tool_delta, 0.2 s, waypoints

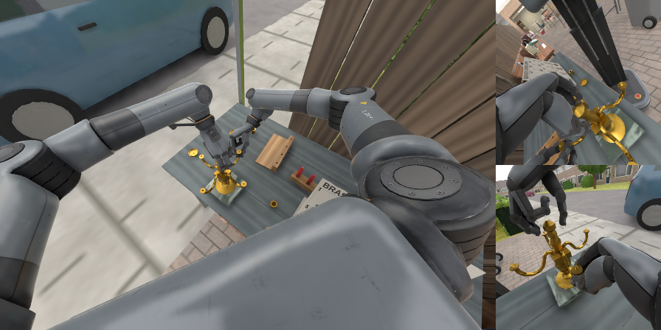R -36 588 405, 1 71 -71, -100 -1 -2, 3, tips 17 37 123, 24 55 124, 6 59 123, -14 43 56. L -106 510 321, 0 100 0, -65 0 76, 46, tips 17 -15 123, 26 -78 124, 6 -78 124, -13 -40 67. Base. Head -23 59. Camera 750, 0 86 51, 100 0 0

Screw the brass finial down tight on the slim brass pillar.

R498503498504500496497t500501500i500499500m500499500r500500500 L500500500500500499501t500500500i500500500m500501500r500500500 B500500500 E501500
